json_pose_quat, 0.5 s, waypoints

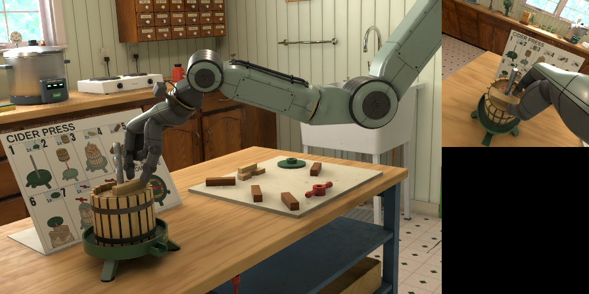R 780 -221 190, 29 12 -95, 44 -90 3, 15, tips 20 32 149, 21 78 151, 8 54 77, -13 50 71. Base. Camera 967 839 482, -33 -92 -23, -94 35 -5
{"arm": {"position": [0.780, -0.221, 0.190], "rotation": [0.023, -0.961, -0.225, -0.158], "gripper": 0.015, "thumb": [0.020, 0.032, 0.149], "index": [0.021, 0.078, 0.151], "middle": [0.008, 0.054, 0.077], "ring": [-0.013, 0.050, 0.071]}, "base": [0.000, 0.000, 0.000]}

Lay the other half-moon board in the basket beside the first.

{"arm": {"position": [0.765, -0.230, 0.204], "thumb": [0.019, 0.032, 0.149], "index": [0.021, 0.080, 0.150], "middle": [0.008, 0.052, 0.089], "ring": [-0.013, 0.049, 0.079]}}
